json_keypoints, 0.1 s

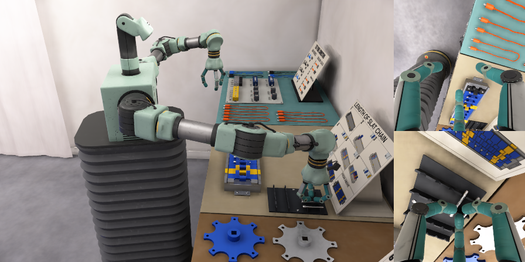R 632 -284 28, 0 0 -100, -21 -98 0, 12, tips 0 -14 133, 12 7 132, -12 7 132. L 388 464 213, 0 0 -100, 83 56 0, 72, tips 0 44 146, 38 -22 147, -38 -22 146. Base. Camera 173 -1205 807, 6 89 -45, 100 -9 -4
{"right": {"points": [632.1, -284.5, 148.0, 635.6, -268.6, 28.0, 628.9, -299.6, 27.9], "thumb": [0.0, -13.6, 132.8], "index": [12.2, 7.1, 132.2], "middle": [-12.0, 6.8, 132.5]}, "left": {"points": [388.3, 464.1, 333.4, 425.9, 489.9, 213.2, 349.8, 438.0, 213.5], "thumb": [0.0, 43.9, 146.1], "index": [38.5, -22.4, 146.8], "middle": [-37.8, -21.9, 146.2]}, "base": [0.0, 0.0, 0.000]}

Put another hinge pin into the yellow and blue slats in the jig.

{"right": {"points": [632.5, -285.3, 141.7, 636.0, -269.3, 21.8, 629.3, -300.5, 21.7], "thumb": [0.0, -13.7, 132.1], "index": [12.5, 7.2, 132.4], "middle": [-11.7, 7.1, 132.9]}, "left": {"points": [388.3, 464.0, 333.4, 426.0, 490.0, 213.2, 349.6, 437.9, 213.6], "thumb": [0.0, 44.1, 146.2], "index": [38.2, -22.4, 146.8], "middle": [-37.3, -21.6, 146.2]}}
